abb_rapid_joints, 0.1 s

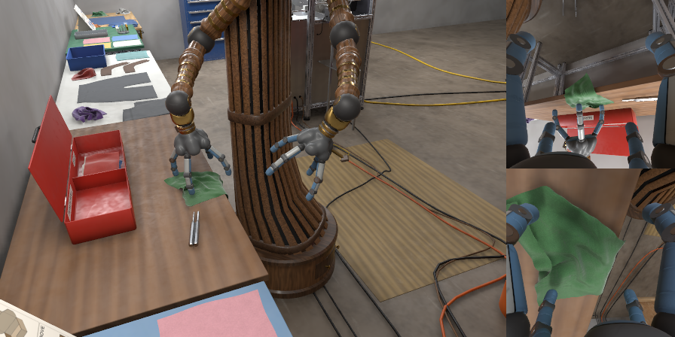R joints 8 -52 59 108 52 -84 -79, -85 -560 895, 9 15 -98, 96 24 12, 189, tips 0 -104 179, 105 0 179, 0 104 179, -104 0 179. L joints -54 48 -37 34 63 -77 -139, 244 -494 943, -53 -20 -82, 79 -46 -40, 195, tips 0 109 179, 110 0 179, 0 -110 179, -110 0 179. Torso joints 601. Base. Camera 654 -1505 1599, -42 75 -51, 88 47 -3
T_ROB_R: MoveAbsJ [7.8,-52.2,58.5,108.0,51.9,-83.9,-79.4], vmax, fine, tool0;
T_ROB_R: g_MoveTo 188.8;
T_ROB_R: Set_thumb [0.0,-104.4,178.5];
T_ROB_R: Set_index [104.7,-0.3,178.5];
T_ROB_R: Set_middle [0.4,104.0,178.7];
T_ROB_R: Set_ring [-104.3,-0.1,178.6];
T_ROB_L: MoveAbsJ [-53.9,47.8,-36.6,34.5,62.7,-76.9,-138.9], vmax, fine, tool0;
T_ROB_L: g_MoveTo 195.4;
T_ROB_L: Set_thumb [0.0,109.4,179.1];
T_ROB_L: Set_index [109.7,0.1,179.0];
T_ROB_L: Set_middle [0.0,-110.0,179.1];
T_ROB_L: Set_ring [-109.9,0.0,179.1];
Set_torso [601.3];
Set_base [0.0,0.0,0.0];

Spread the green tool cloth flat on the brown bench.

T_ROB_R: MoveAbsJ [7.7,-51.8,58.1,107.0,51.5,-83.1,-79.7], vmax, fine, tool0;
T_ROB_R: g_MoveTo 188.5;
T_ROB_R: Set_thumb [0.0,-104.4,178.6];
T_ROB_R: Set_index [104.6,-0.3,178.6];
T_ROB_R: Set_middle [0.4,103.9,178.8];
T_ROB_R: Set_ring [-104.2,-0.1,178.7];
T_ROB_L: Set_thumb [0.0,109.3,179.1];
T_ROB_L: Set_index [109.6,0.1,179.1];
T_ROB_L: Set_middle [0.0,-109.9,179.2];
T_ROB_L: Set_ring [-109.8,0.0,179.2];
Set_base [-0.1,-0.1,0.0];
